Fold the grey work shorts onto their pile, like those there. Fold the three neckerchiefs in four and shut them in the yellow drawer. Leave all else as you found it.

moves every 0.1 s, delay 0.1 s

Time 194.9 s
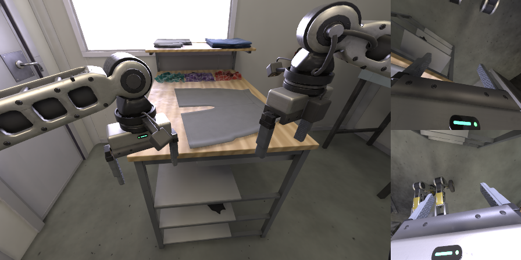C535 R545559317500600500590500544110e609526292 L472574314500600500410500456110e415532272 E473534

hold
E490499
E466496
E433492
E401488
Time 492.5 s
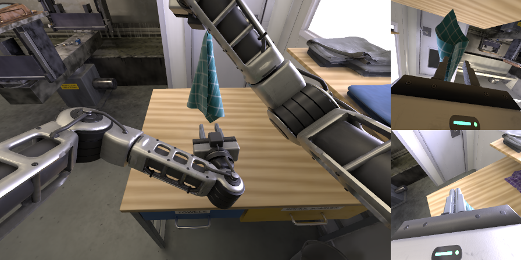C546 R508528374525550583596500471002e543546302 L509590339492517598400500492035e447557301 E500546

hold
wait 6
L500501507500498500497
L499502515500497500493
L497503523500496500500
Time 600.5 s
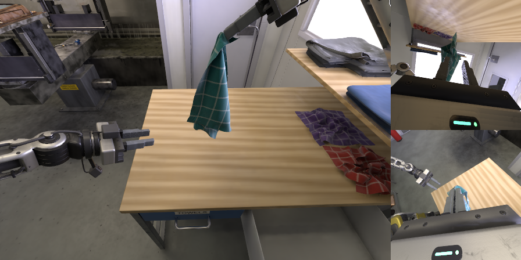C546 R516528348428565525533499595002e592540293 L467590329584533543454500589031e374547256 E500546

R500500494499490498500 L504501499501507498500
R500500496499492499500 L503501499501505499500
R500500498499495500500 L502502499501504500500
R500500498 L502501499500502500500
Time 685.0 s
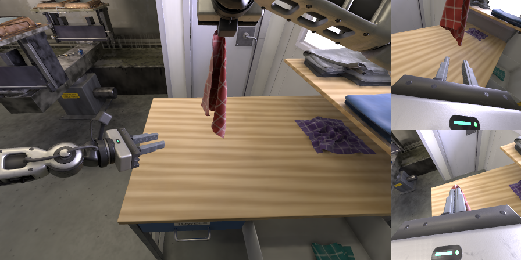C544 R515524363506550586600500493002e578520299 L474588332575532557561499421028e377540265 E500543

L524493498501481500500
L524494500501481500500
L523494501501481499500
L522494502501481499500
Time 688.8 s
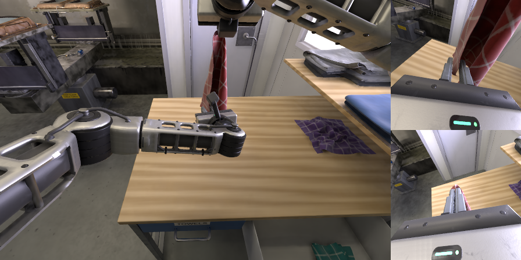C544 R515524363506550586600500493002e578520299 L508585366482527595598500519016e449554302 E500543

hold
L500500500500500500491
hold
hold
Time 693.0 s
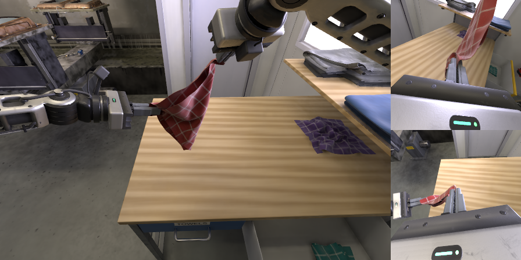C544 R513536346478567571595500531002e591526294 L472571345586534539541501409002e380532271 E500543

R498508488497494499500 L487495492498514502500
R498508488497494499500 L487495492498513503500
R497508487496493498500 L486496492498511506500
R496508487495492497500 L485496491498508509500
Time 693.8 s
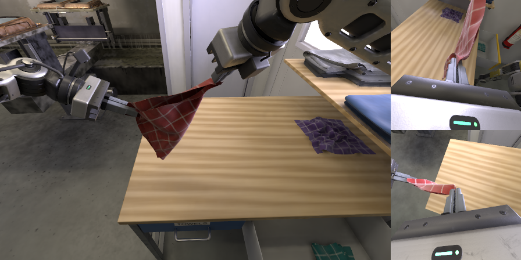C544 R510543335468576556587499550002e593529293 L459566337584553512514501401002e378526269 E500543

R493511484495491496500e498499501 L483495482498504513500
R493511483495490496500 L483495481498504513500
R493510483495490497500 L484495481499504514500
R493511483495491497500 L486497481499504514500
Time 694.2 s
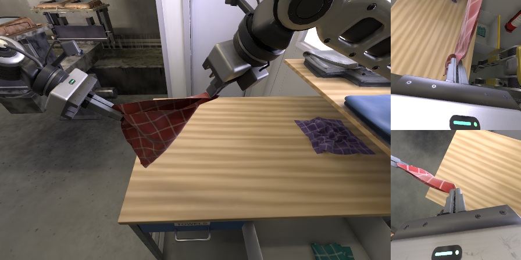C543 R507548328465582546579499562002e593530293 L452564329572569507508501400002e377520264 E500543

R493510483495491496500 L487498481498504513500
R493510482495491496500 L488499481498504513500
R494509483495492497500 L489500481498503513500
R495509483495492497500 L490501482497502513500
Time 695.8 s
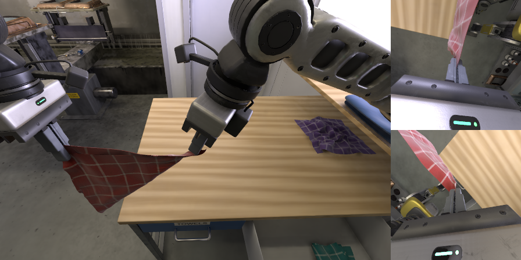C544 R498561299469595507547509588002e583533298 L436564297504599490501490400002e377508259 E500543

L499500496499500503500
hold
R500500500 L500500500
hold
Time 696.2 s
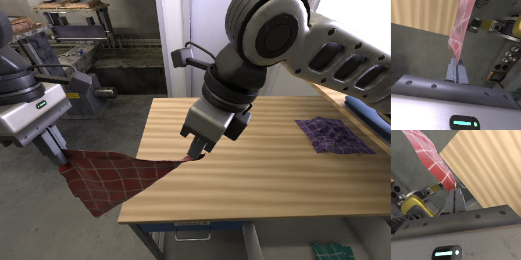C544 R498562298469595505545510589002e582534299 L436564296500599489502489401002e378507259 E500543

hold
hold
hold
hold
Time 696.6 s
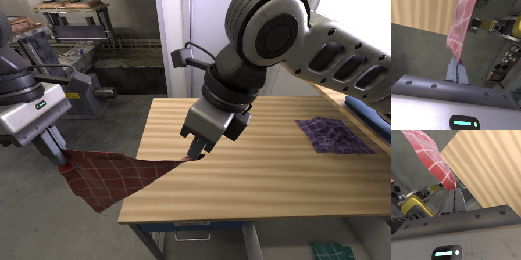C544 R497562297469595505545510589002e582534299 L436564296500599489502489401002e378507259 E500543

hold
hold
hold
hold
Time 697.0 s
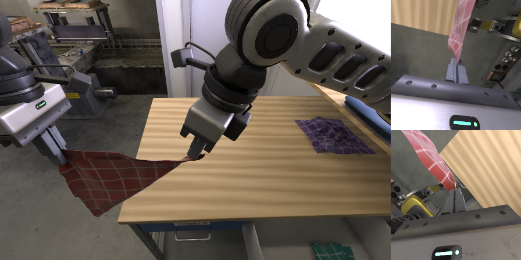C544 R497562297469595505545510589002e582534299 L436564296500599489502489401002e378507259 E500543

hold
hold
hold
hold
R500500503501501500500 L501500503501500497500
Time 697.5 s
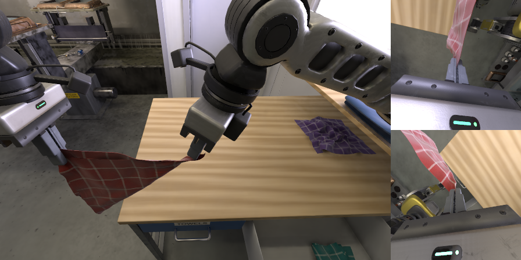C544 R497562297469595505545510589002e582534299 L436564296500599489502489401002e378507259 E500543

R501499507502502501500 L502501507501499495500
R502498511502504501500 L502502513501499492500
R503497514503505502500 L504502517502499489500
R503497517505507503500 L505502520503500487500
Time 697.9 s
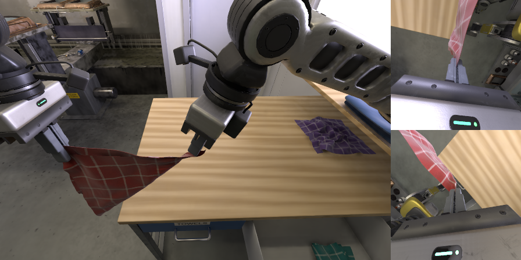C543 R498561300469595508548508587002e583534298 L437565299507599490502490401002e377509259 E500543

R503496519505507503500e508495497 L506502521503500486500
R503496520505508503500 L507503522503499485500
R503495521505508503500 L508504523503499484500
R504495520506508504500 L508503522503499484500e498506501
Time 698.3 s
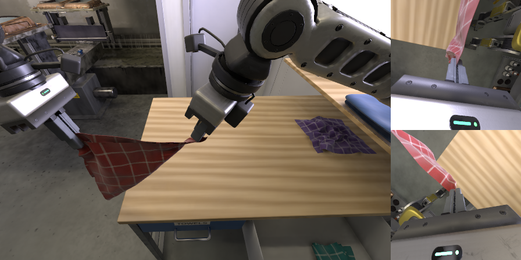C544 R499559308466592518557505582002e586532297 L439565308527596494501493400002e375513258 E500543

R504495519506507504500 L508503521504499485500
R504495518505507503500 L509504521504499485500
R504494519505508503500 L510505520503499485500
R504493520505509503500 L510504521503498485500
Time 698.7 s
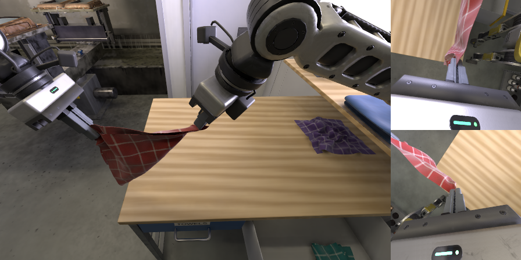C543 R501558316464589529565501576002e589533296 L443567317548588499501498400002e374517259 E500543

R504493520506509504500 L510504521502497485500
R505492520506510504500 L511505521502496485500
R506492519506511504500 L512507521502495485500
R506491519506511504500 L513507521502495485500
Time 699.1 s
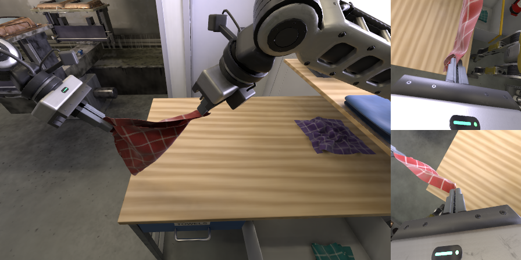C543 R503555325464584541575499566002e590532295 L448569326566575503505500400002e375521262 E500543

R505490519506510504500 L514507521502496485500
R505490519505510504500 L515508520502496485500
R505490519505510504500 L516508519502495485500
R505491518506510504500 L516507517502495485500
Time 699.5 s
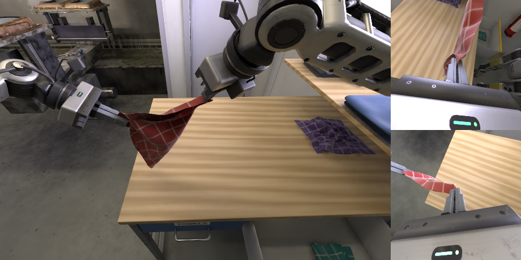C544 R505551333467578553584499554002e591532294 L454573335581558510511501401002e377526266 E500543

R504491516506510504500 L515506515502495485500
R502492515505510503500 L514506512502493488500
R501492514505509502500 L515506510502490491500
R501492513505508501500 L515506508502487494500
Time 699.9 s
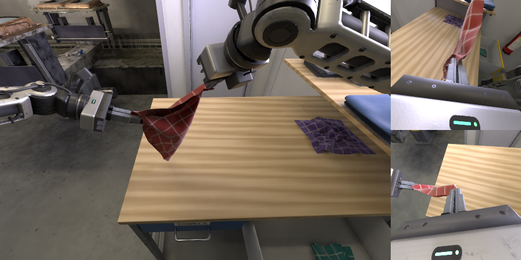C544 R507547340472572563591500541002e590531295 L460576341590540518520500402002e378534270 E500543

R502492512504507501500 L514506507502485497500
R501492512504507501500 L513506507501485498500
R501492512504506501500 L514505507501485498500
R501493512504506501500 L515505507502485497500
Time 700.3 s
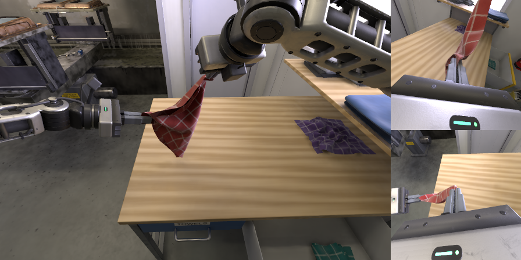C543 R508544345478567571595499530002e587530296 L466578345586534537539501408002e378537269 E500543

R501493511504507501500 L515505507502484497500
R501493510504507501500 L514506507501484498500
R501494510504506501500 L513505506501484498500
R501494509504506501500 L514505506502485498500e508519507
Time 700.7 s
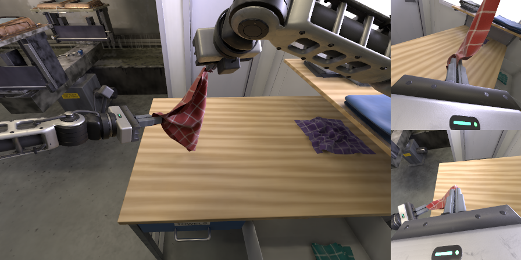C544 R508541350484563576598499521002e584529298 L473581347577530556559500419002e380541270 E500543

R501494508503506501500 L514505507502485498500e510523508
R501495507503506501500 L513506507501484498500e514523511
R501496507503506501500 L513506507501484498500e516519514
R501496506503504500500 L513506508501484499500e520517517
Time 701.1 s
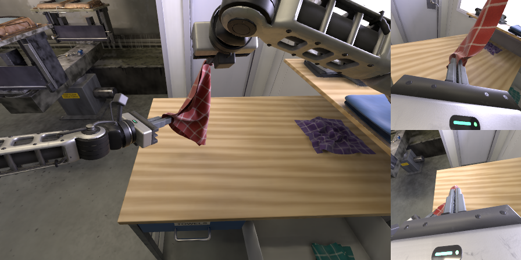C544 R508538354490559580599500512002e582528299 L479583350563527573576500435002e384549274 E500543

R500496505502503500500 L513506508500484500500
R500496505501503500500 L513506508500484500500
R500496505501503500500 L513507508500484500500
R500496505502503500500 L513506509500484500500
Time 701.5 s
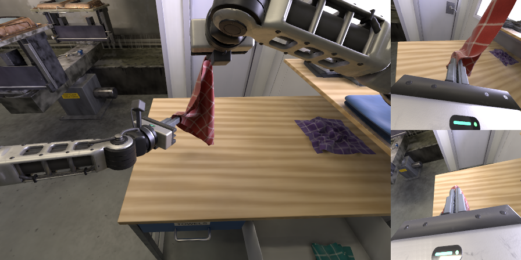C544 R509536356494556583600500507002e580527299 L484586353545526586589499454002e393557282 E500543

R500496505502503500500 L513506509500484500500
R499496505502503500500 L513506508500484500500
R499497504502504500500 L513506508500484500500
R500497504501504500500 L513506508500484501500
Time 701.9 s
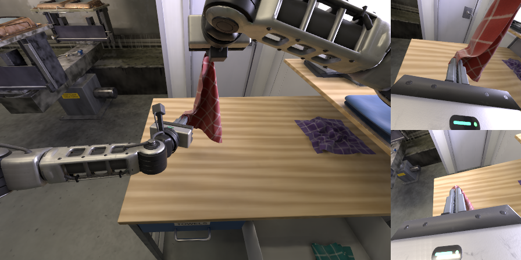C544 R508535358498554584600500502002e578526300 L490588357524526594597499476002e407564288 E500543

R499497503501503500500 L513506508500485501500
R499497503502503500500 L513506508500485500500
R499498502502503500500 L513506508500485500500
R500498502501503500500 L513506507500486500500
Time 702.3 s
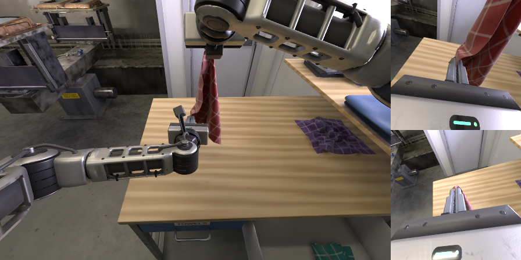C544 R508534360503552585600500497002e575525301 L496591360502526596600500498002e424570293 E500543

R500499501501502500500 L511505506500488500500
R499499501501502500500 L508504504500491500500
L505503503500493500500
L503501502
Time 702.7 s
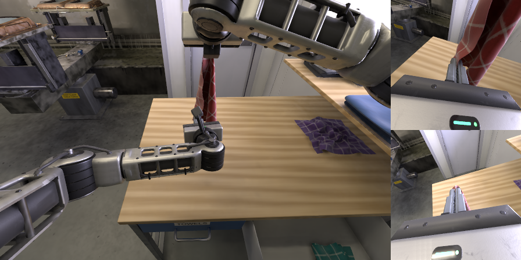C544 R508533360506551586600500493002e573525301 L501593363483526595598500517002e441572293 E500543

hold
hold
hold
hold
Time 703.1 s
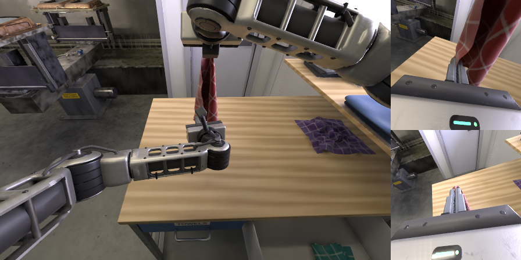C544 R508533360506551586600500493002e573525301 L501593363481526595598500519002e442572293 E500543

hold
hold
hold
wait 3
L500500500500500500520
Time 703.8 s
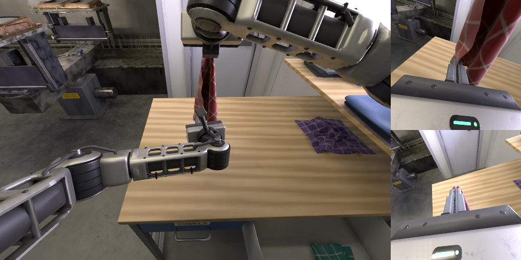C544 R508533360506551586600500493002e573525301 L501593363482526595598500519002e442572293 E500543

hold
hold
hold
hold
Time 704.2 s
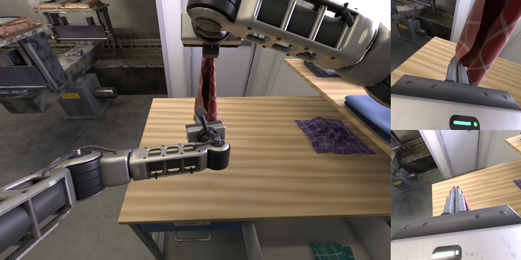C544 R508533360506551586600500493002e573525301 L501593363482526595598500519002e442572293 E500543

hold
L500500499
L501499496
L501498492
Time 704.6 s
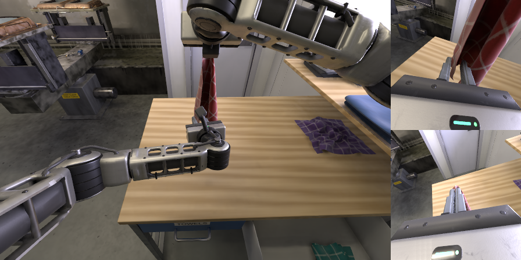C544 R508533360506551586600500493002e573525301 L501593363482526595598500519022e442572293 E500543

L502497489
L502498490
L501499494
hold
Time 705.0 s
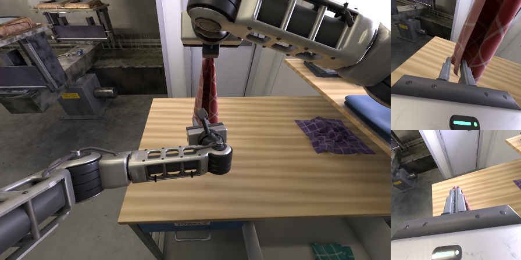C544 R508533360506551586600500493002e573525301 L502592359482526595598500519022e441573293 E500543

hold
L500500500
L501500499500500500494
L501500498
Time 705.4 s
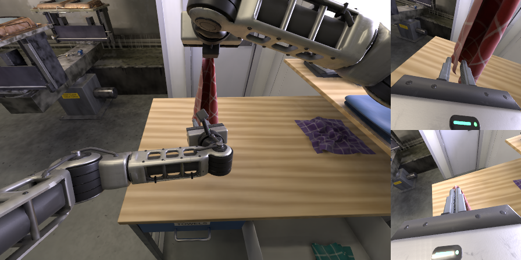C544 R508533360506551586600500493002e573525301 L502592359482526595598500519022e441573293 E500543

L502501497
L501501497
hold
hold
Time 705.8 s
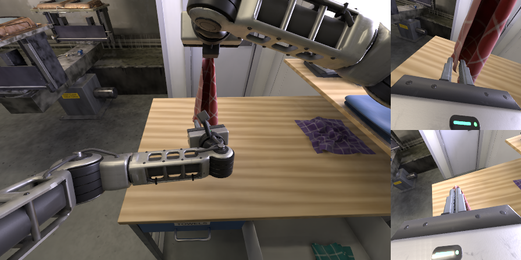C544 R508533360506551586600500493002e573525301 L503593357482526595598500519016e442573293 E500543

L500500501500500500492
hold
hold
L500499500500500500494
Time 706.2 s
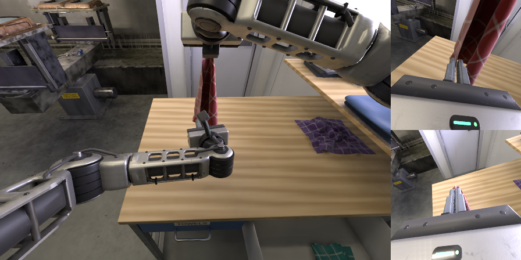C544 R508533360506551586600500493002e573525301 L503593358482526595598500519006e442573293 E500543

hold
hold
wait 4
Re502496499 L499499499500502500500
R500500500500499500500 L497498497500505500500
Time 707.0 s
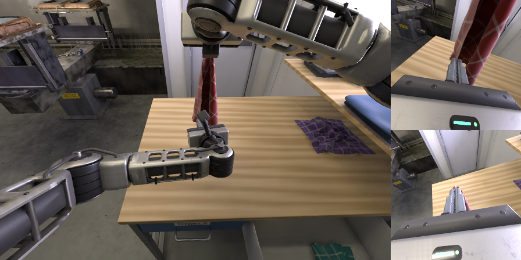C544 R508533360506551586600500493002e573524301 L503592358482526595598500519002e441573293 E500543

R500500499499498500500 L494497496500508500500
R500501499499498500500 L492496495500511500500
R501501498499497500500 L491495494500514500500
R501502497499497500500 L490494494500515500500
